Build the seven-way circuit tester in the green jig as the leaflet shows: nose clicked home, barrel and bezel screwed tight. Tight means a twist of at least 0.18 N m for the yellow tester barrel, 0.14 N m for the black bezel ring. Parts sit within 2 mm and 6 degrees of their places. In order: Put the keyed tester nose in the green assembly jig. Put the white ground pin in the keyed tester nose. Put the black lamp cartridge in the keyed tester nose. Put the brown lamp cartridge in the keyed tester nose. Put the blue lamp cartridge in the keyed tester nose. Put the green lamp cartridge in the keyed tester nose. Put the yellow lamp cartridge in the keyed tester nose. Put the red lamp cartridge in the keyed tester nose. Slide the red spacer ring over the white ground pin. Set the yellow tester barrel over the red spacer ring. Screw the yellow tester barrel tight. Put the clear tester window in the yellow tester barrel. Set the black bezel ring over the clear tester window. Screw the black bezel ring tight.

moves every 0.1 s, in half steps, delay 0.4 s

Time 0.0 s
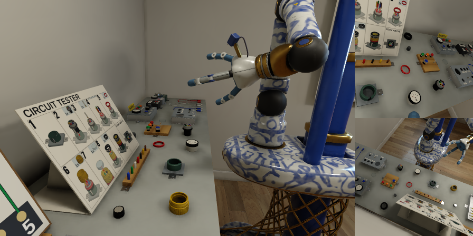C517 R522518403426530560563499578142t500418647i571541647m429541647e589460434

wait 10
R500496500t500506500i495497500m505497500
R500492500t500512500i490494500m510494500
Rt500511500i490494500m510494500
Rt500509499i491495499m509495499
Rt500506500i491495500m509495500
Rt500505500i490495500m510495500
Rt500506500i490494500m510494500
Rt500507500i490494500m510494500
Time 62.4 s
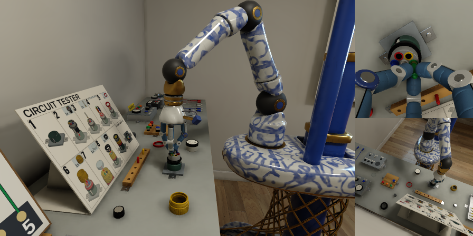C517 R497575408500600500408500460006t500490646i510506647m491505647e557467441

R501498502i500500499
R501492502
R501486502t500504500i496498500m502498501
R500482500i497498501
R499482498t500505500m504498500
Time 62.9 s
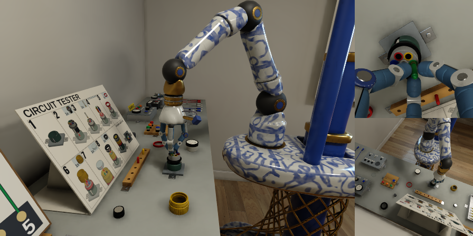C517 R497575408500600500408500460011t500487646i512507647m489506646e557467441

R500490500t500505500i495497500m505497500
R500500500t500505500i495497500m505497500
R500508500t500505500i495497500m505498500
R500512500t500504498i495497497m505498497
R500516500t500505497i492496495m508496495
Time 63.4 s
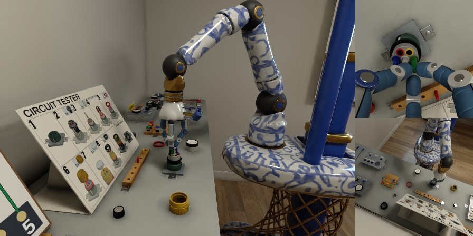C517 R497572408500600500408500460003t500491647i509505647m492505647e559466441

R500520500
R500522500i493496496
R501522502
R501524502
R501524502
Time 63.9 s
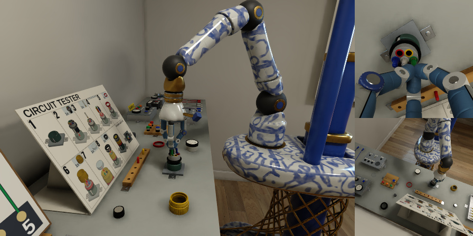C517 R496574408500600500408499461000t500494646i506504647m494503647e557467441

R500522500502500499500
R501522502
hold
hold
R501502502
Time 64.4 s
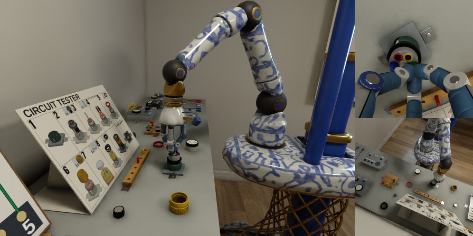C517 R496577408499600500408499461000t500494646i506504646m495504646e556468440

R497484503
R483478513500490500500
R469478528500480500500t500503499i496498498m504497498
R447488545500468500500t500500499i499499499m501499499
R429498557502460499500t500497500i503502500m497501500
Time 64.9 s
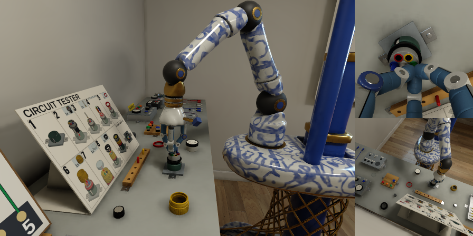C517 R496576408500600500408500461000t500495646i506503646m495503646e557467441

R423504563502456499500t500492500i507504500m493504500
R425510562501456502500t500491500i508505500m492505500
R435526555501464502500m493504500
R446542543501474502500t500496500
R464546527501486502500
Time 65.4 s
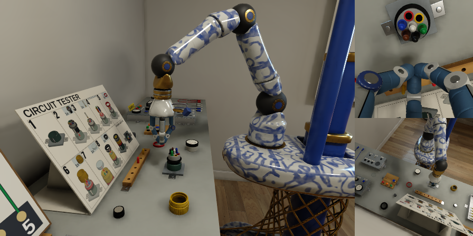C517 R483573419500600500422500437002t500491647i508504647m493504647e548471446

R483536513
R493518506
hold
R500500500500500500500
hold
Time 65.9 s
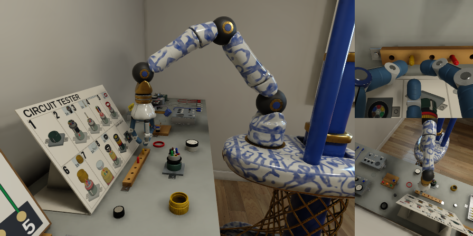C517 R469582431500600500440500420019t500483647i515509647m485509647e537480451

R502502499
R502512499
R500520500
R500524500
R502524499t500503500i497498500m502498500
R502514499t500505500i495497500m504497500
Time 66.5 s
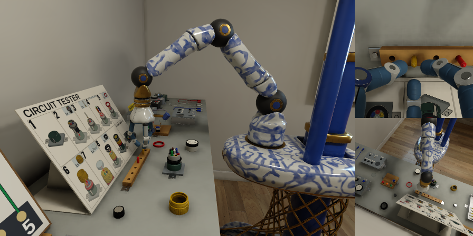C517 R468584431500600500440500420019t500483647i515509647m485509647e537480451

R500504500t500505500m504497500
Rt500505500i495497500m505497500
Rt500505500i495497500m505497500
Rt500505500i495497500m505498500
Rt500501500i497499499m502499499
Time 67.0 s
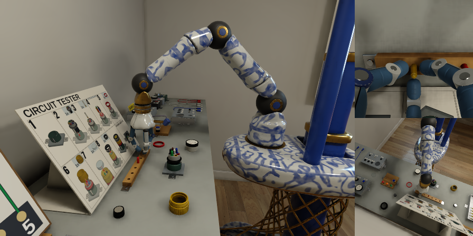C517 R468589431500600500440500420013t500486647i513507647m487507647e535482450

Rt500504497i493496495m507496495
Rt500508495i488493492m511494492
Rt500510494i487492491m513493491
R500496500m512493493
R500482500i488493492m512494493
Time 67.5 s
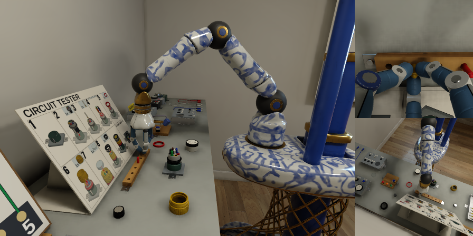C517 R468589431500600500440500420005t500490647i509505648m490505648e535482450

R502462499
R507440496
R514426492500502500500
R531428478500510500500
R549440462499520498500
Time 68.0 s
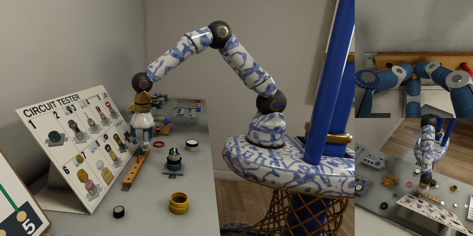C517 R468586431500600500440500420003t500491646i508504646m491504646e537480450

R569464450499532498500
R580486441499540498500
R584496438500544500500
R580500441499542498500
R569504450498534499500i487494492m511492493
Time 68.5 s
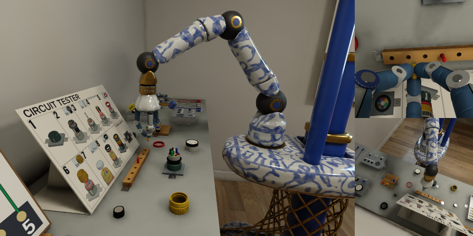C517 R477569425499600500432500427003t500491646i508504646m492505646e550470447

R550512464499526498500
R527522479499516498500
R508530491
R502520499
hold
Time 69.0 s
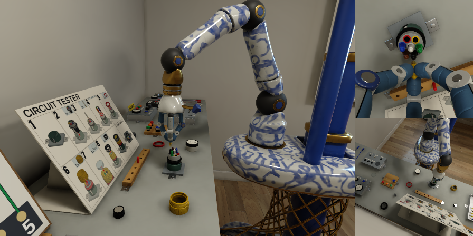C517 R498568410499600500410499457003t500491646i508504646m492505646e562465442

hold
hold
R498504499
R496508499
R498508501
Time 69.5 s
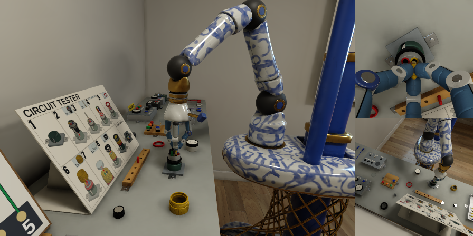C517 R500573408500600500408500461003t500491646i508504646m491505646e560466441

R500508500
R500508500
R500508500
R501506502
hold
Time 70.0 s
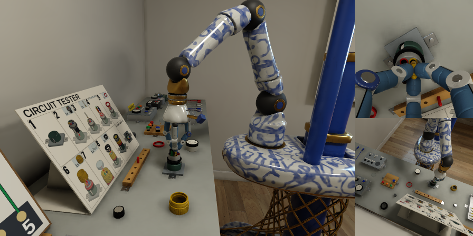C517 R500575408500600500408500461003t500491646i508504646m491505646e559466441

Ri488495493
R500504500
R500500500
hold
hold
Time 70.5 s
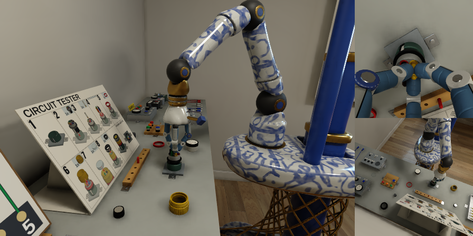C517 R500576408500600500408500461003t500491646i508504646m491505646e559466441

hold
Rt500507496i489495494m510494494
Rt500503499i495498498m504497498
Rt500499500i501500500m499500500
Rt500499500i501501500
Rt500498500i501501500m499501500
